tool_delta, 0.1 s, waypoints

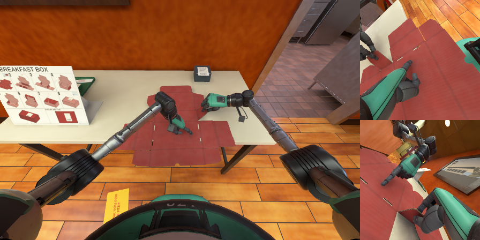R 123 488 454, -51 82 26, -85 -52 -6, 0, tips 15 29 123, 19 40 122, 6 45 63, -10 43 56, -22 42 51. L -44 524 323, -43 90 -5, -88 -43 -21, 0, tips 26 -84 88, 28 -150 88, 5 -40 63, -10 -38 58, -21 -38 54. Base. Head 0 48. Camera 1349, 0 79 62, 100 0 0

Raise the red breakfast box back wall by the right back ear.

R519517498526496483500t504530487i505477484m500500501r500499500l501499502 L501500506496500501500t501500500i498510513r500500501l501500500 B500500500 E502500
